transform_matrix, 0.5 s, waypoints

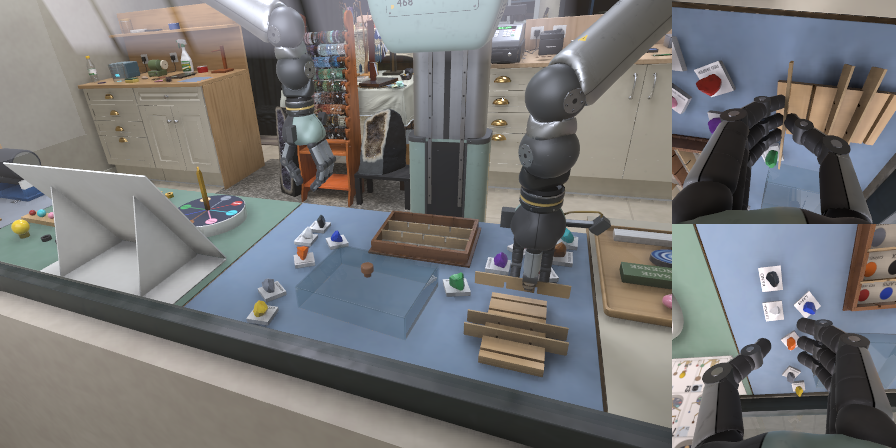R 371 -216 962, 1 -1 -100, 0 100 -1, 30, tips 0 -24 145, 23 23 147, 0 23 147, -23 23 147. L 491 254 866, -11 -1 -99, 99 0 -11, 0, tips 0 9 144, 23 -6 147, 0 -7 146, -23 -7 147. Base. Camera 1168 245 1310, -80 -40 -45, -41 91 -9
right matrix: -1.000 0.000 0.008 0.371 0.000 1.000 -0.005 -0.216 -0.008 -0.005 -1.000 0.962; gripper: 0.030; thumb: 0.000 -0.024 0.145; index: 0.023 0.023 0.147; middle: 0.000 0.023 0.147; ring: -0.023 0.023 0.147
left matrix: -0.003 0.994 -0.106 0.491 1.000 0.002 -0.010 0.254 -0.010 -0.106 -0.994 0.866; gripper: 0.000; thumb: 0.000 0.009 0.144; index: 0.023 -0.006 0.147; middle: 0.000 -0.007 0.146; ring: -0.023 -0.007 0.147
base: 0.000 0.000 0.000

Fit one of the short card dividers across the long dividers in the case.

right matrix: -1.000 0.000 -0.002 0.371 0.000 1.000 -0.002 -0.216 0.002 -0.002 -1.000 0.962; gripper: 0.031; index: 0.023 0.023 0.146; middle: 0.000 0.023 0.146; ring: -0.023 0.023 0.146
left matrix: 0.178 0.978 -0.107 0.469 0.984 -0.178 0.008 0.223 -0.011 -0.107 -0.994 0.888; thumb: 0.000 -0.006 0.137; index: 0.023 0.003 0.144; middle: 0.000 -0.001 0.144; ring: -0.023 0.001 0.143
